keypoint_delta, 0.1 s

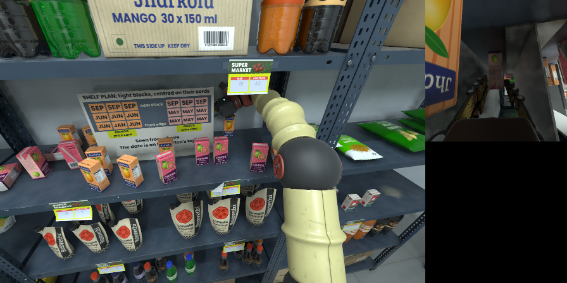R -79 309 651, -91 42 -5, 5 -1 -100, 42. Base. Head -10 32. Camera 400, 0 53 85, 100 0 0

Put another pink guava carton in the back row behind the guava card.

R500500500501499464498500535 B500500500 E500501
